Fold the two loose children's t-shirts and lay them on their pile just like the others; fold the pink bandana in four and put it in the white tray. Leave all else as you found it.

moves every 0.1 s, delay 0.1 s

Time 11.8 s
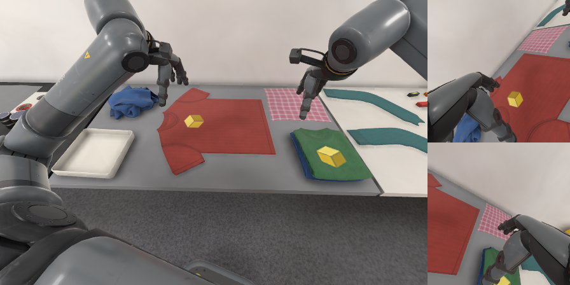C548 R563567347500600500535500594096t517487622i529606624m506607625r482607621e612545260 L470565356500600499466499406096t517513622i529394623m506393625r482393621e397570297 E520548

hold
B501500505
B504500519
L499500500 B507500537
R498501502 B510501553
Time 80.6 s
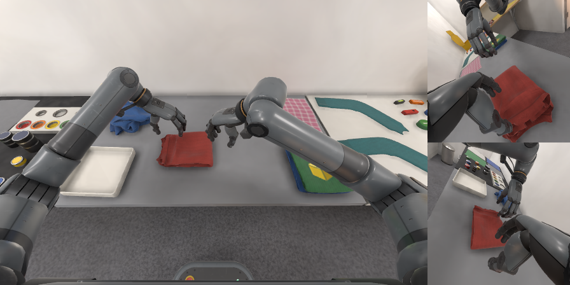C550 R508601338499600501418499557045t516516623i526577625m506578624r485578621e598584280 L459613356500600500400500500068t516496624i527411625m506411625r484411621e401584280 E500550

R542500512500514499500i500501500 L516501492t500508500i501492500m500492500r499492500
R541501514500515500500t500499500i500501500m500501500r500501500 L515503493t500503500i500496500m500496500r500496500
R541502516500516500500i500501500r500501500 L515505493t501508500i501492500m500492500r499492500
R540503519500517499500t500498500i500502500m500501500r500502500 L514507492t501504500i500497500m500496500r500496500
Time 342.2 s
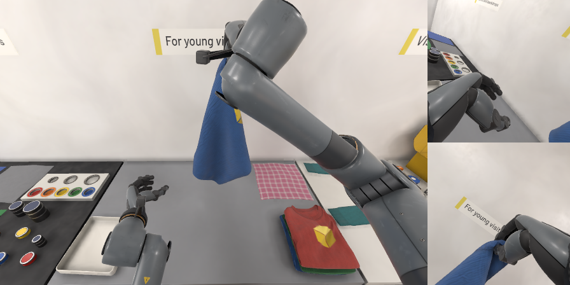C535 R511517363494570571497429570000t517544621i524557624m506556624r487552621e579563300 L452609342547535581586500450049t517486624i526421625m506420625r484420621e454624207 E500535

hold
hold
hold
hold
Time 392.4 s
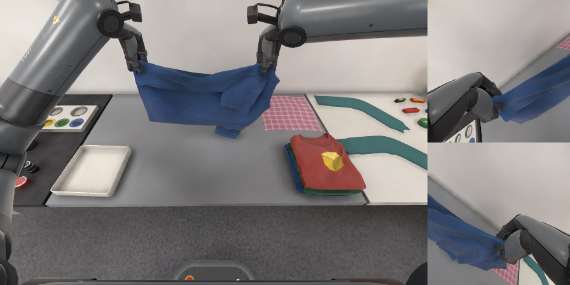C550 R534555364500600499500501600000t517544621i525559624m506557624r487552621e598499274 L447555364500600499500499400000t517456620i525440624m506443624r487447621e395561288 E500550

R497475481 L498474481e484470488
R497475475e502497493 L498476475e482469483
R498479471e508498483 L498479471e482470479
R499483470e508496480 L499483470e484477479
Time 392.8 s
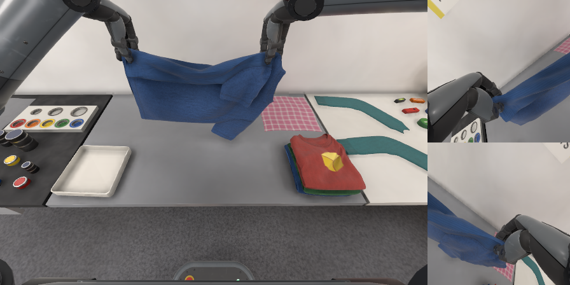C550 R533544356500600499500501600000t517544621i525559624m506557624r487552621e600497269 L446545356499600499500499400000t517456620i525440624m506443624r487447621e389548283 E500550

R499489469 L499489469e486484479
R500495470 L499495469e486485476
R500500471 L500500471e487486475
R500502474 L500502474
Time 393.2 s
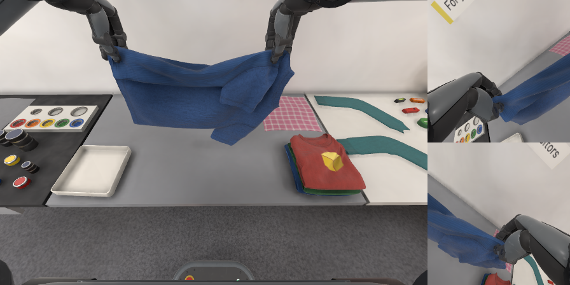C550 R533539342500600499500501600000t517544621i525559624m506557624r487552621e605497261 L445539342499600499500499400000t517456620i525440624m506443624r487447621e382539273 E500550

R500502479 L501502479
R500502484 L500502484
R500502490 L500502490
R500501496
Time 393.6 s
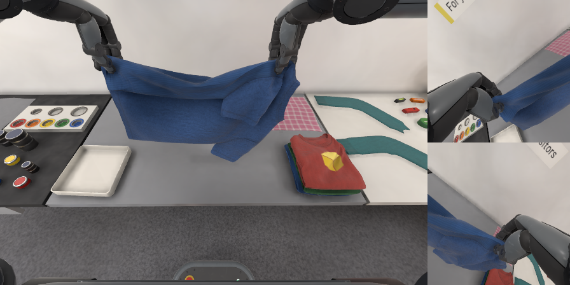C550 R533539333500600499500501600000t517544621i525559624m506557624r487552621e608499256 L445540333500600499500499400000t517456620i525440624m506443624r487447621e378536265 E500550

L500500499
R500500500
hold
hold
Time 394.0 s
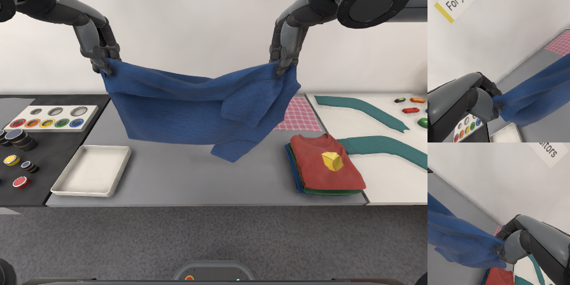C550 R533540331500600499500501600000t517544621i525559624m506557624r487552621e609499256 L445540331500600499500499400000t517456620i525440624m506443624r487447621e378536264 E500550

hold
hold
hold
hold
